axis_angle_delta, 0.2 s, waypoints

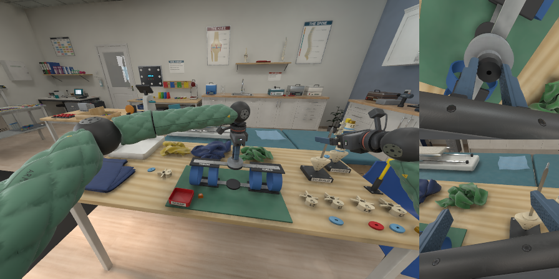R 523 -647 315, 93 -20 -29, -16 -97 17, 110. L 680 -302 194, 0 0 -100, 97 -22 0, 30. Base. Camera 149 -31 537, 88 -24 -41, -26 -97 0

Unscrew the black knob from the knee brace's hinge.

right position: 0.0 0.0 0.0; rotation: 0.56 0.83 0.07 0.1
left position: -0.1 -0.1 0.0; rotation: 0.05 0.10 0.99 1.1; gripper: 2.7
base: 0.0 0.0 0.0
